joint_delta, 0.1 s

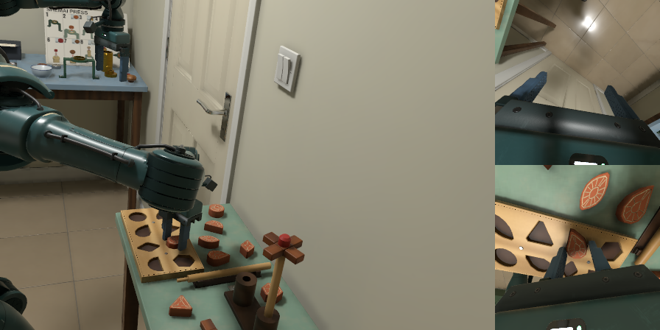R joints 85 70 -107 116 -101 72 45, 376 -318 830, 0 0 -100, 5 -100 0, 43. L joints 113 32 -98 81 -71 97 -131, 512 165 1093, 0 0 -100, 0 100 0, 110. Torso joints 377. Base. Camera -249 -979 1465, 72 56 -42, 66 -74 15

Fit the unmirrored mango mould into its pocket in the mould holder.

R511509510506512514500500 B500500500
